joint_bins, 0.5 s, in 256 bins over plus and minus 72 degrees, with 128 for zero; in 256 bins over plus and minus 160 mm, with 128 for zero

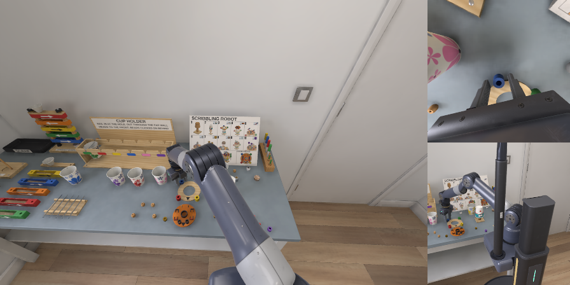R joints -36 72 46 0 62 -5, 565 361 781, 0 -1 -100, 66 -75 1, 40. Torso joints 493. Base. Camera 26 159 1528, 76 3 -65, 5 -100 0

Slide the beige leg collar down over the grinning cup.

128 128 128 128 128 128 1 128 128 128 128
